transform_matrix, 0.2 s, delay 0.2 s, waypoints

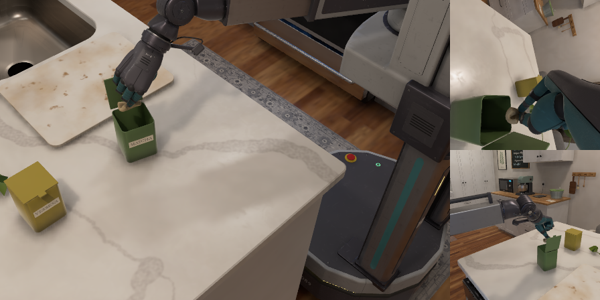R 303 754 166, 37 25 -90, -51 86 3, 0, tips 10 42 122, 18 52 120, 6 33 70, -8 29 64, -17 31 56. Camera -459 1223 991, 47 -47 -75, -70 -72 2
matrix: -0.777 -0.507 0.372 0.303 -0.445 0.861 0.245 0.754 -0.445 0.025 -0.895 0.166; gripper: 0.000; thumb: 0.010 0.042 0.122; index: 0.018 0.052 0.120; middle: 0.006 0.033 0.070; ring: -0.008 0.029 0.064; little: -0.017 0.031 0.056

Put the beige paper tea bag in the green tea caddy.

matrix: -0.775 -0.508 0.375 0.303 -0.444 0.861 0.248 0.754 -0.449 0.026 -0.893 0.156; thumb: 0.016 0.053 0.119; index: 0.019 0.045 0.118; middle: 0.007 0.033 0.072; ring: -0.008 0.029 0.063; little: -0.016 0.031 0.058
